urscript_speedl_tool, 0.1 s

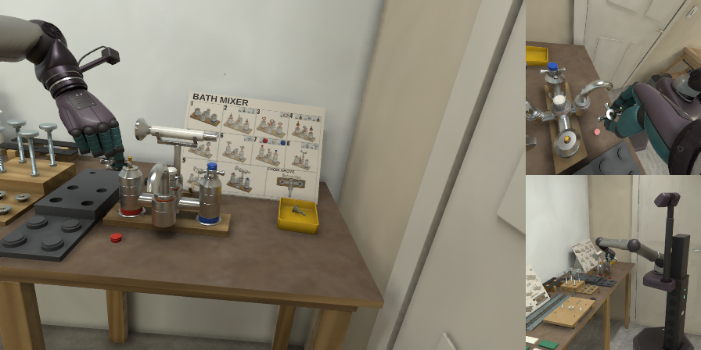R -256 229 573, 20 97 16, 71 -3 -70, 8, tips 15 29 124, 15 61 125, 6 44 64, -10 41 57, -22 41 51. Base. Camera 407, 4 36 93, 99 -12 0

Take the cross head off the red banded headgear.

speedl(in_tool([-0.100, 0.054, 0.185, 0.00, 0.00, 0.00]), a=5)
rq_move(255)
set_thumb([0.000, 0.000, 0.000])
set_index([0.000, 0.000, 0.000])
set_middle([0.001, 0.010, -0.006])
set_ring([0.004, 0.018, -0.006])
set_little([-0.003, 0.009, -0.006])
set_base([0.000, 0.000, 0.00])
